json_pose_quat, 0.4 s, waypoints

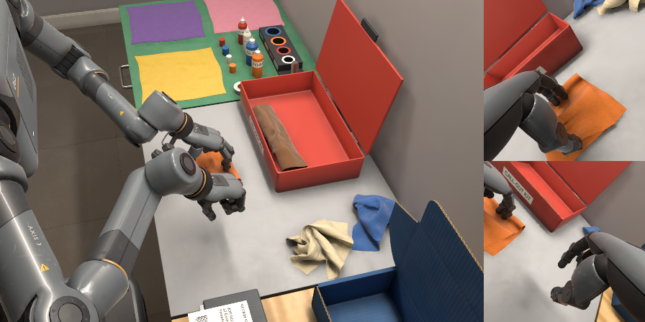R 460 -167 100, 1 0 -100, 97 22 0, 20, tips 17 21 124, 26 72 125, 6 44 75, -13 40 67. L 476 36 24, -1 -1 -100, -100 4 1, 66, tips 17 -6 124, 27 -88 124, 6 -88 125, -13 -40 66. Base. Camera 300 -844 971, 20 67 -72, 96 -28 1
{"right": {"position": [0.460, -0.167, 0.100], "rotation": [0.003, 0.623, 0.782, 0.000], "gripper": 0.020, "thumb": [0.017, 0.021, 0.124], "index": [0.026, 0.072, 0.125], "middle": [0.006, 0.044, 0.075], "ring": [-0.013, 0.040, 0.067]}, "left": {"position": [0.476, 0.036, 0.024], "rotation": [0.007, 0.692, -0.721, -0.003], "gripper": 0.066, "thumb": [0.017, -0.006, 0.124], "index": [0.027, -0.088, 0.124], "middle": [0.006, -0.088, 0.125], "ring": [-0.013, -0.040, 0.066]}, "base": [0.000, 0.000, 0.000]}

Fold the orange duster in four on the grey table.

{"right": {"thumb": [0.017, 0.021, 0.123], "index": [0.026, 0.071, 0.125], "ring": [-0.013, 0.040, 0.066]}, "left": {"position": [0.477, 0.037, 0.034], "rotation": [0.007, 0.690, -0.724, -0.004], "index": [0.028, -0.088, 0.124]}}
